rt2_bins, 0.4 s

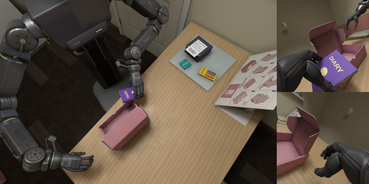R 522 -306 950, 6 37 -93, 78 56 28, 36, tips 13 15 105, 17 64 105, 3 63 105, -10 64 102, -23 66 92. L 377 39 912, 25 -40 -88, -92 19 -34, 80, tips 12 9 104, 17 -84 105, 3 -84 106, -11 -84 102, -24 -80 90. Base. Camera 665 -51 1669, -34 14 -93, 57 82 -8

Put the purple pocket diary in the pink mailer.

0 128 127 128 128 128 128 141 128 128 128 128 128 128 128 128 128 128 128 128 128 128 128 170 65 120 133 153 166 47 128 129 127 128 128 128 128 128 128 128 128 128 128 128 128 128 128 128
